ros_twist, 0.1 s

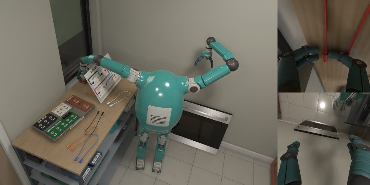R 319 -356 328, 0 0 -100, 0 100 0, 126, tips 0 -75 146, 12 74 147, -12 74 147. L 277 777 0, -13 15 -98, -44 -89 -7, 20, tips 0 19 129, 12 -18 130, -12 -18 130. Base. Camera -1431 87 1386, 76 5 -64, 12 -99 7

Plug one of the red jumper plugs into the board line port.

right_twist: {linear: {x: 0.000, y: 0.000, z: 0.000}, angular: {x: 0.00, y: 0.00, z: 0.00}}
right_gripper: {position: 0.126}
right_thumb: {thumb_x: 0.000, thumb_y: 0.000, thumb_z: 0.000}
right_index: {index_x: 0.000, index_y: 0.000, index_z: 0.000}
right_middle: {middle_x: 0.000, middle_y: 0.000, middle_z: 0.000}
left_twist: {linear: {x: 0.000, y: 0.000, z: 0.000}, angular: {x: 0.00, y: 0.00, z: 0.00}}
left_gripper: {position: 0.014}
left_thumb: {thumb_x: 0.000, thumb_y: -0.025, thumb_z: -0.005}
left_index: {index_x: 0.000, index_y: 0.030, index_z: -0.005}
left_middle: {middle_x: 0.000, middle_y: 0.026, middle_z: -0.001}
cmd_vel: {linear: {x: 0.000, y: 0.000}, angular: {z: 0.00}}
